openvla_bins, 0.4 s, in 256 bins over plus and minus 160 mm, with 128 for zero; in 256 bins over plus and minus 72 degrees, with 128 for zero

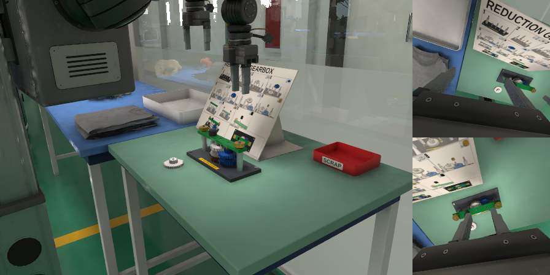R 98 -140 940, 5 94 33, 46 27 -85, 42. L -33 -333 1210, 4 94 33, 60 24 -76, 110. Base. Camera 1220, -5 -94 -33

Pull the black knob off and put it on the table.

92 150 160 124 48 100 98 128 128 128 128 128 128 255 128 128 128
